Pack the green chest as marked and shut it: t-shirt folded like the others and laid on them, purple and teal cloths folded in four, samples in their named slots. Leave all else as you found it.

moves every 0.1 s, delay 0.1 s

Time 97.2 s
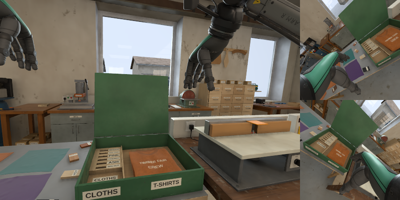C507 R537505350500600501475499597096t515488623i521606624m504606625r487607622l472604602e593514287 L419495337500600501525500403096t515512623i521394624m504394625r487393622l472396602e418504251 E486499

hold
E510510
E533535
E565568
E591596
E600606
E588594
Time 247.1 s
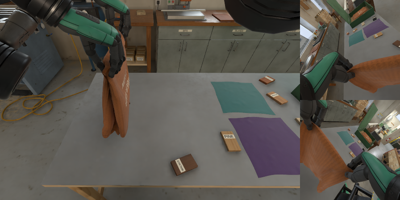C545 R476550322500600500594500535004t516535625i522555627m504553626r487548622l472549609e531501284 L477549376501600501404501472004t515466626i523447626m504448627r487451622l472451609e434535299 E500542

R500481500e499478498 L501482500e509477497
R500487500e499483499 L500487501e507483498
Re500491500 L500494501500500500500e506492499
R500499500 Le504500500
hold
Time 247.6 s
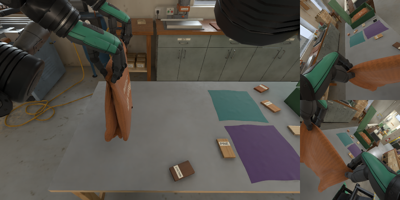C543 R476554326500600500594500535004t516535625i522555627m504553626r487548622l472549609e531503286 L477553379500600500404500472004t515466626i523447626m504448627r487451622l472451609e438537300 E500542

hold
hold
hold
hold
hold
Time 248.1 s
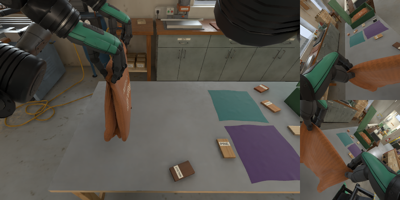C543 R476554326500600500594500535004t516535625i522555627m504553626r487548622l472549609e531503286 L477554379500600500404500472004t515466626i523447626m504448627r487451622l472451609e438537300 E500542

hold
hold
hold
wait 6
R503499500500498500500 L500499499500499500500
R506498500500497500500 L500498499500497500500
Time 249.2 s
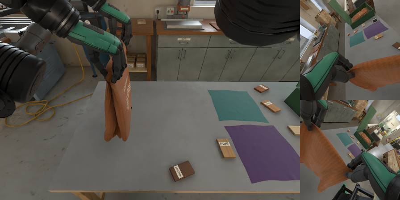C543 R476554326500600500594500535004t516535625i522555627m504553626r487548622l472549609e531503286 L477553379500600500404500472004t515466626i523447626m504448627r487451622l472451609e438537300 E500542

R510497500500496499500 L500497500500496499500
R513496500500496499500e514497504 L501496500500495499500
R515496501500494499500e520499506 L500496499500494499500
R518495501500493499500e524498506 L500496499500492500500
R521494502500492499500 L500495499501491499500
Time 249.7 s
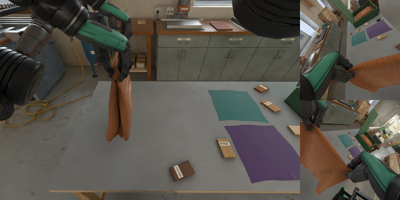C543 R481552326501600501591499541004t517535625i522555627m504553626r487548622l472549609e537502287 L477552379501600500406501465004t515466626i523447626m504448627r487451622l472451609e436539300 E500542

R523494502500491499500 L501494499501490499500
R525494502500490499500e529486497 L501493498501489499500
R526493503500489499500e529481492 L501493498500489499500
R527492504500489499500e529479488 L502493497501489499500
R527493505501489499500e529482487 L502493496501488499500
